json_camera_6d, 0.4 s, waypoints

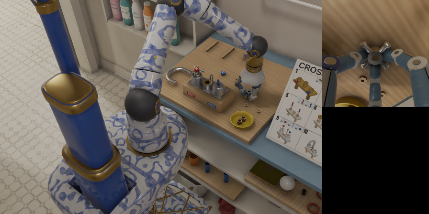R 349 -51 1456, 10 61 78, 90 28 -33, 21, tips 0 -22 147, 17 11 147, -11 6 147. Base. Camera 1799, -10 -71 -70
{"arm": {"position": [0.349, -0.051, 1.456], "rotation": [0.425, -0.738, 0.524, 0.900, 0.281, -0.334], "gripper": 0.021, "thumb": [0.000, -0.022, 0.147], "index": [0.017, 0.011, 0.147], "middle": [-0.011, 0.006, 0.147]}, "base": [0.000, 0.000, 0.000]}

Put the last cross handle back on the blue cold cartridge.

{"arm": {"position": [0.349, -0.051, 1.456], "rotation": [0.425, -0.738, 0.524, 0.900, 0.281, -0.334], "gripper": 0.015, "thumb": [0.000, -0.021, 0.147], "index": [0.016, 0.009, 0.147], "middle": [-0.005, 0.002, 0.147]}, "base": [0.000, 0.000, 0.000]}
